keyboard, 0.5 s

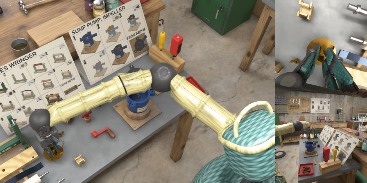R -322 1301 651, 0 100 1, -78 0 -63, 18. Base. Camera 1371, 2 80 59, 100 -3 0

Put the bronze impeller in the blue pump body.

> d77 r60 w52 x18
